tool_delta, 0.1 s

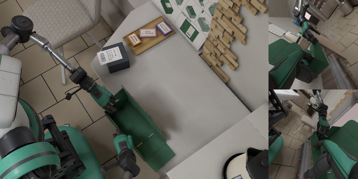R -122 1267 319, -5 99 15, -28 -16 95, 90, tips 15 -6 125, 24 99 125, 7 100 125, -10 40 66, -21 39 60. L -169 1274 506, 42 91 -2, -57 29 77, 21, tips 15 -30 124, 23 -67 125, 6 -66 125, -10 -40 65, -21 -39 59. Base. Camera 2041, -4 90 42, 100 5 0

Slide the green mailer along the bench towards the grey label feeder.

R500500500t500500500r500499500l500500499 L501501503500500500479t502482494i499509498m499509497r500500497l501500497 B500500500
